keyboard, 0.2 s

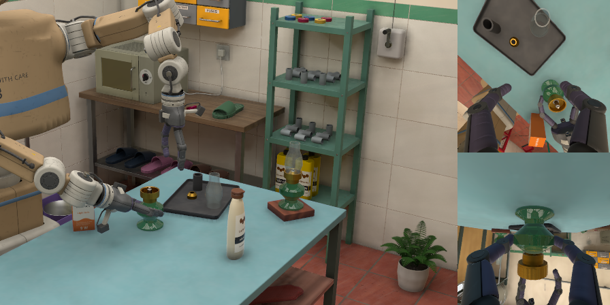R -184 756 1660, 62 47 63, -71 0 70, 61, tips 0 -39 146, 0 38 146. L -129 652 1757, 0 100 -1, 44 -1 -90, 84, tips 0 54 146, 0 -47 146. Base. Camera 1542, 1 34 94, 100 -3 0

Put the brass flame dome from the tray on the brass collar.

R> x15 L> d14 w27 q15 x18 thumb 0 -5 0 index 0 7 -9
